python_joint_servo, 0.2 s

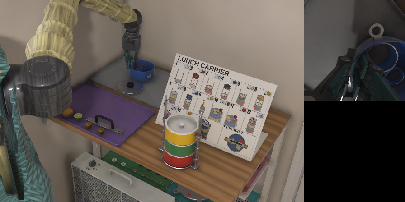R joints 99 9 -39 58 47 -59 153, 858 -593 923, -5 5 -100, -35 -94 -3, 7. Torso joints 815. Base. Camera -882 -269 1985, 79 -20 -59, -23 -97 2
arm.servo_j([1.727, 0.150, -0.675, 1.010, 0.823, -1.023, 2.668])
arm.gripper.move(0.007)
torso.move(0.815)
base.move(0.000, 0.000, 0.000)

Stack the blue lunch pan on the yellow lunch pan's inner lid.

arm.servo_j([1.776, 0.139, -0.687, 1.044, 0.808, -1.040, 2.665])
arm.gripper.move(0.000)
